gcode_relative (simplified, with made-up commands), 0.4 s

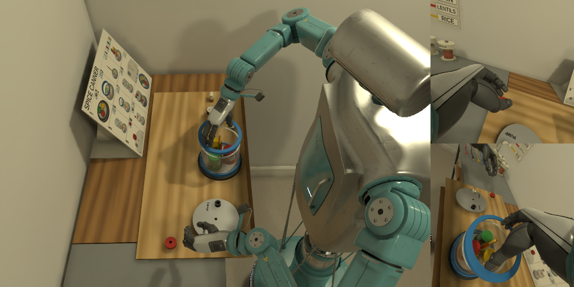R 372 -237 169, 0 0 -100, 71 71 0, 92, tips 12 -7 124, 23 100 125, 6 99 126. L 447 91 150, 41 -71 -58, -87 -50 0, 18, tips 15 -30 125, 21 -63 125, 4 -63 125. Base. Camera 385 593 1180, 0 -62 -79, -100 1 -1

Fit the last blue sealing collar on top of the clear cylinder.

T1 G91 G1 X-0.3 Y0.6 Z-15.4 A0.0 B0.0 C0.2 S96.0
T1 M100 (index) -0.2 -4.6 2.0
T1 M100 (middle) 0.4 4.5 -3.2
T2 G91 G1 X0.0 Y0.0 Z0.0 A0.0 B0.0 C0.0 S18.3
